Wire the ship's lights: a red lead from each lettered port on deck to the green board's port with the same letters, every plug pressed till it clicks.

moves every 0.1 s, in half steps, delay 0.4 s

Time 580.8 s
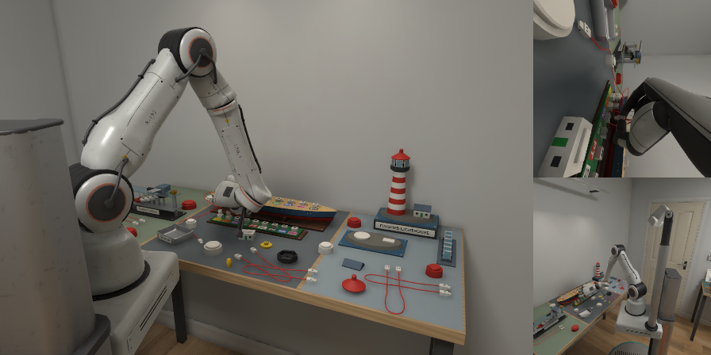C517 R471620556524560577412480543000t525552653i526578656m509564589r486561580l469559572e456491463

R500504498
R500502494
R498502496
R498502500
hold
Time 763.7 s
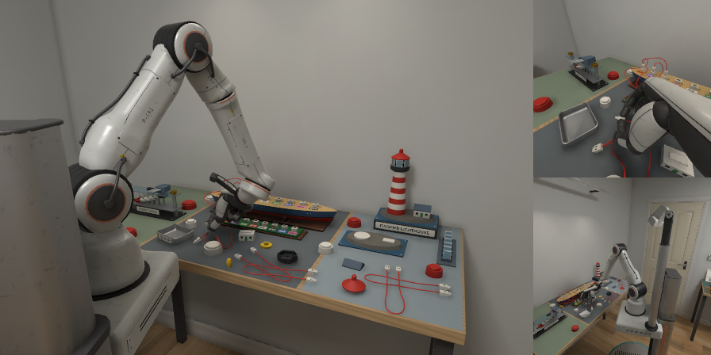C517 R449625533442581505499493600000t525553654i526580657m510563593r486560583l470558575e455489460

R507434508510500493500
R511420515512498493500i500497499
R522410530512496495500t500502499
R534406546510492499500t501503498i501496498m499500499
R543412561506488506500t501504498m500500498r499501498l501501499
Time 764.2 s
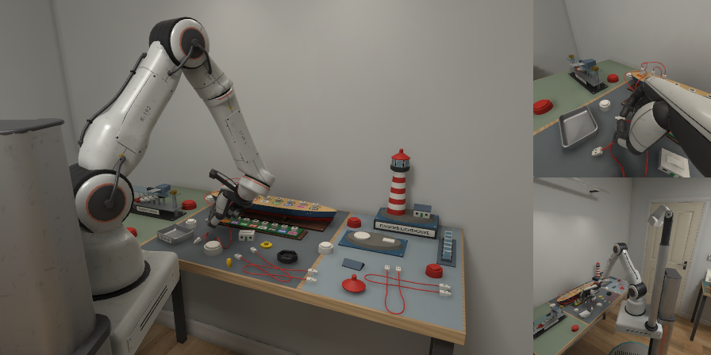C517 R449621534443582507499491600000t525553654i526580657m510563594r486559584l469558576e452486458

R550424570503486508500i501495498m500501496r499501497l501501498
R554448574497482508500l500501497
R554466578493482509500t500503499i500497498m500501497r500501498l500501498
R550490572490484505500i500496498
R543506565490486501500t501504499r500501499
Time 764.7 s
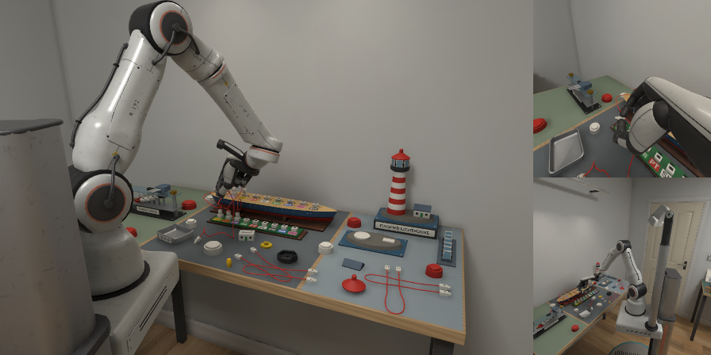C517 R457597545445583512493481598000t525553654i526579657m509563594r486560583l469558576e447481452

R541518561490486501500t501505498i501495497
R539536557488488499500
R534552552490492495500t500504498r500500499l500500499
R530562546492494495500t500505498
R523568534494496496500
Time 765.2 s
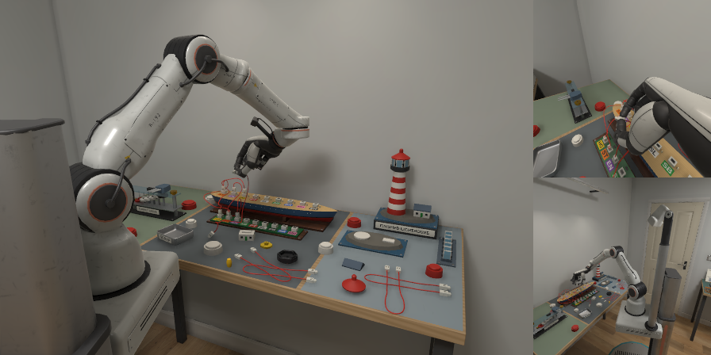C517 R471590564440580496477488597000t525553654i526579657m509564590r486561580l469559573e459497468

R514568523
R505554512500502500500m500500499
R500534504500502500500
R500514500t501504499
Rt501502500i501497499m500500501
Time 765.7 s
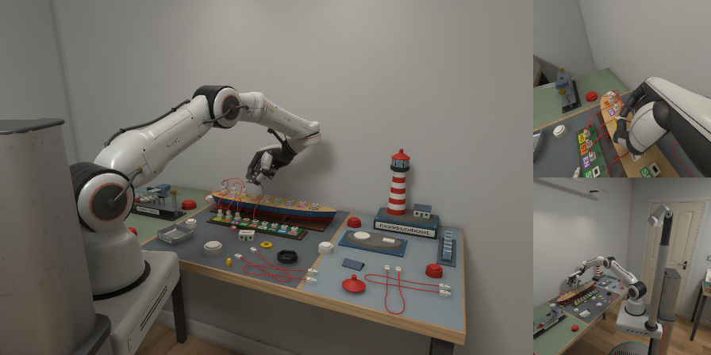C517 R481605577443580481468500595000t525554654i526579657m509564590r486561579l468559572e468525483

Rt500501500i500498499m500499503r500500502l501499502
Rm500499504r500499503l502499503
Rt500502499m500499504r500499503
Rr500499502l501499502
hold
